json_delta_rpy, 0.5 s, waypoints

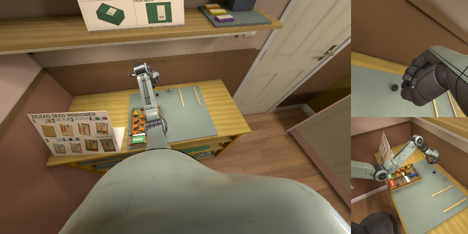R 817 -99 150, 1 0 -100, 82 -57 1, 15, tips 20 36 148, 31 71 150, 8 71 150, -13 51 68. Base. Head -20 57. Camera 97 -24 781, 52 -19 -84, -34 -94 0

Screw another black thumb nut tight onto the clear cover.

{"arm": {"position": {"x": -101.5, "y": 1.0, "z": -19.2}, "rotation": {"roll": -0.1, "pitch": 0.5, "yaw": 25.8}, "grip": 0.01, "thumb": {"thumb_x": 1.7, "thumb_y": 12.0, "thumb_z": -3.2}, "index": {"index_x": -1.3, "index_y": -7.1, "index_z": -2.2}, "middle": {"middle_x": 0.2, "middle_y": -4.9, "middle_z": -2.1}, "ring": {"ring_x": 0.0, "ring_y": -0.7, "ring_z": -0.4}}, "base": {"forward": -0.4, "left": 0.0, "turn_left": 0.0}}
